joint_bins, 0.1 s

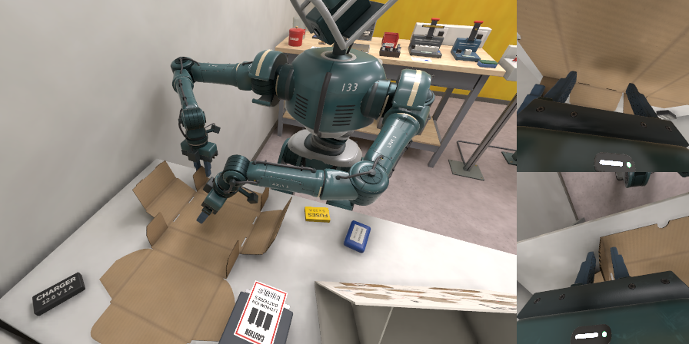R joints 78 85 -88 130 83 -83 42, 318 -336 51, 0 0 -100, -6 100 0, 28. L joints 74 -8 -83 68 79 -63 -12, 447 -221 54, 3 -50 -87, 100 8 -1, 90. Torso joints 383. Base. Camera 823 128 628, -67 -33 -66, -44 90 0

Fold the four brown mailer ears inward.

128 128 128 128 128 128 128 0 125 127 126 126 126 132 126 209 128 128 128 128
